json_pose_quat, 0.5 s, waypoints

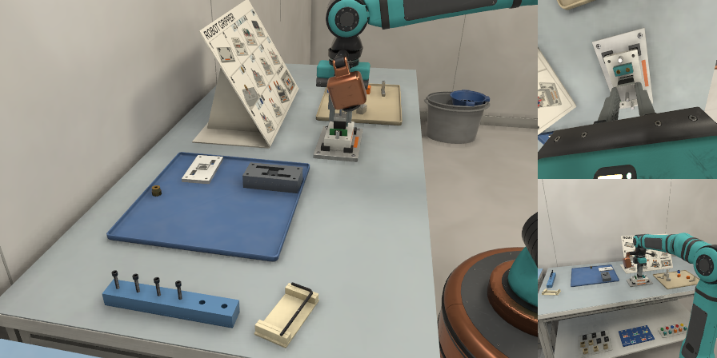R 580 175 73, 1 -1 -100, -97 -23 0, 27. Camera 254 1189 495, 39 -78 -48, -90 -44 -2
{"arm": {"position": [0.580, 0.175, 0.073], "rotation": [0.002, 0.784, -0.621, 0.006], "gripper": 0.027}}

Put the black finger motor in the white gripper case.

{"arm": {"position": [0.580, 0.175, 0.060], "gripper": 0.000}}
